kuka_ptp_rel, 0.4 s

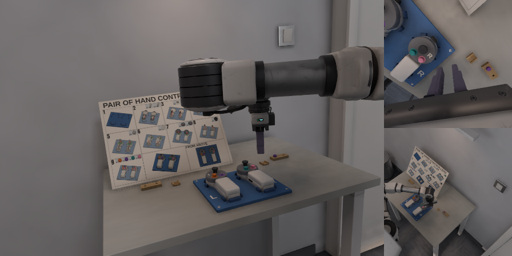R joints -70 91 93 122 91 87 -113, 647 64 81, 0 -1 -100, 88 -48 1, 19. Torso joints 590. Base. Camera -54 492 361, 93 -28 -23, -31 -95 -9

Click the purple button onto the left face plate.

PTP_REL {A1 16.19, A2 -1.41, A3 1.34, A4 -11.14, A5 1.13, A6 -0.70, A7 -6.96}
GRIP(19.6)
SET_torso({t1 -3.0})
